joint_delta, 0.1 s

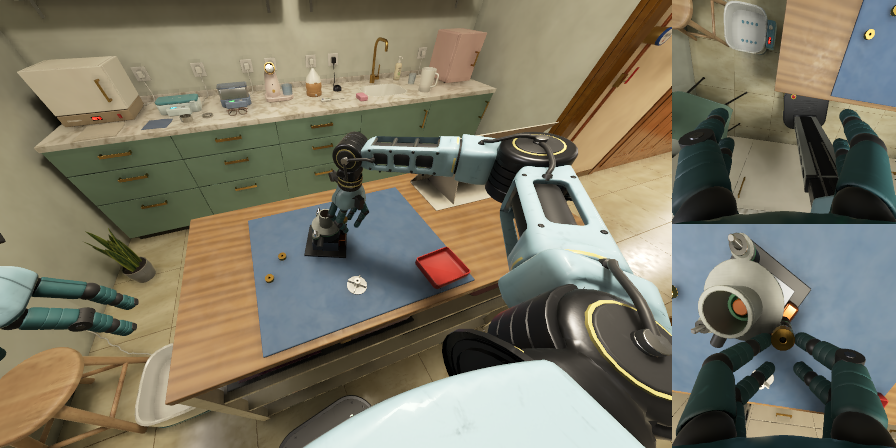R joints 97 56 -105 95 -87 81 -55, 501 -280 118, 0 0 -100, 7 -100 0, 22, tips 18 -20 131, 19 18 131, -19 19 131, -19 -18 131. L joints 130 63 -104 126 -62 97 -27, 352 213 296, 0 0 -100, 0 -100 0, 112, tips 19 66 131, 19 -66 131, -19 -66 131, -19 66 131. Torso joints 744. Base. Head -28 47. Camera 124 -38 585, 60 -33 -73, -47 -88 0

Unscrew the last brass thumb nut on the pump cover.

R500502499505495498493497t500499500i500496500m500496500r500504500 B500500500 E501500
